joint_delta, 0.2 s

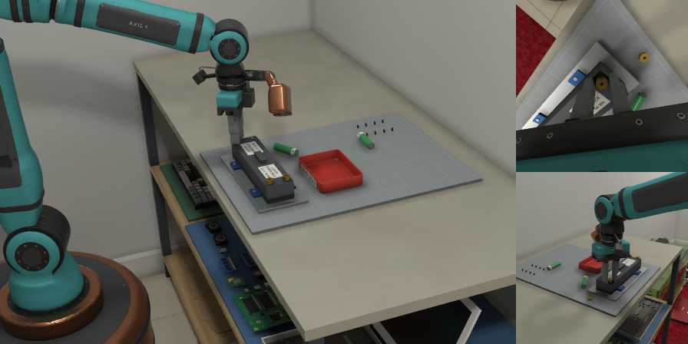R joints 1 -8 117 0 71 17, 559 -10 73, 0 1 -100, 32 95 1, 22. Camera 541 -1786 898, 3 89 -46, 100 -7 -7

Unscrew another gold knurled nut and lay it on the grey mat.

R499500500497502862500
